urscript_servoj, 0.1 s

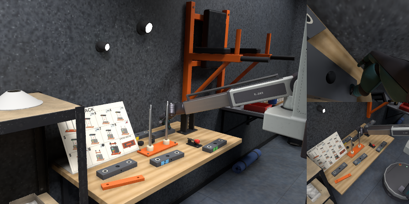R joints -27 72 248 -60 -53 57, 807 235 37, 16 -44 -88, 97 -10 23, 35, tips 12 10 121, 15 84 123, 6 36 87, -9 31 78, -18 32 70. Torso joints 699. Base. Camera -485 1373 586, 77 -61 -21, -62 -79 2
servoj([-0.4792, 1.2576, 0.248, -1.0441, -0.9316, 1.0029])
rq_move(160)
set_thumb([0.012, 0.010, 0.121])
set_index([0.015, 0.084, 0.123])
set_middle([0.006, 0.036, 0.087])
set_ring([-0.009, 0.031, 0.078])
set_little([-0.018, 0.032, 0.070])
set_torso([0.699])
set_base([0.000, 0.000, 0.0000])

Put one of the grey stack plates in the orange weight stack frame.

servoj([-0.4736, 1.2527, 0.249, -1.0761, -0.9488, 0.9793])
rq_move(171)
set_thumb([0.001, 0.015, 0.120])
set_ring([-0.009, 0.032, 0.078])
set_little([-0.018, 0.032, 0.071])
set_base([0.000, 0.000, 0.0003])
